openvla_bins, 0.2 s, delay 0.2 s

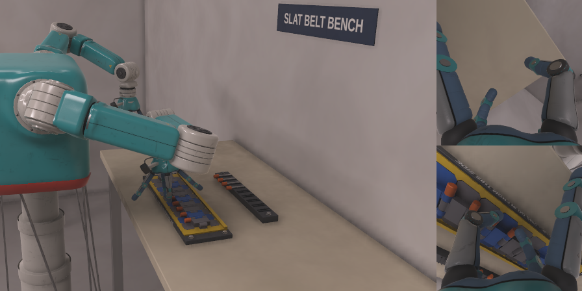R -143 143 1407, 6 97 25, -26 -22 94, 29, tips 0 -21 123, 93 0 112, 0 22 123, -95 0 110. L -330 -58 1837, -2 96 29, -93 8 -35, 62, tips 0 37 123, 97 0 108, 0 -38 123, -96 0 108. Base. Camera 586, 3 -96 -29

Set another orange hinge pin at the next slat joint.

152 120 143 135 125 129 57 128 128 128 128 128 128 128 128 128 128 128 128 128 128 128 128 128 128 125 128 128 128 128 128 128 128 128 128 128 128 128 128 128 128
